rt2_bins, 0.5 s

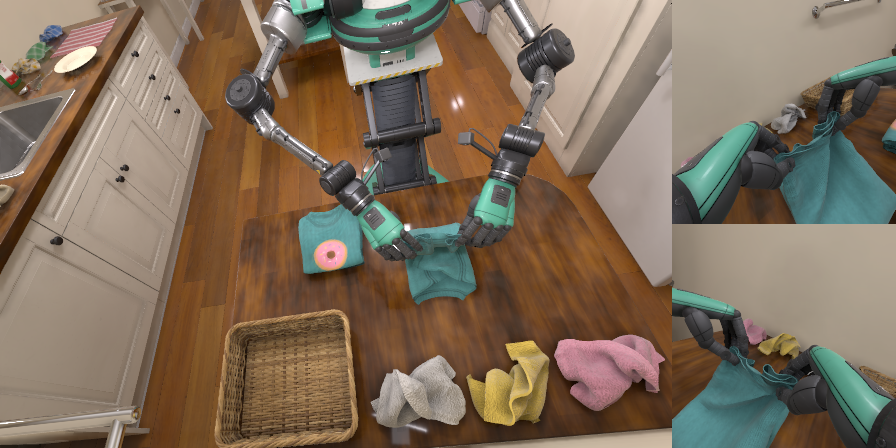R 638 -59 907, 15 49 -86, 92 25 31, 0, tips 15 45 123, 22 58 126, 4 55 125, -13 49 122, -28 51 109. L 636 48 905, 13 -43 -89, -92 28 -28, 0, tips 23 -48 121, 22 -61 127, 4 -46 122, -13 -48 121, -27 -51 109. Base. Camera 990 -120 1556, -56 -13 -82, 7 98 -20

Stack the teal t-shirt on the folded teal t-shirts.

0 148 130 113 127 136 130 255 128 128 128 128 128 128 128 128 128 128 128 128 128 128 128 148 130 113 128 136 129 255 128 128 128 128 128 128 128 128 128 128 128 128 128 128 128 128 128 128
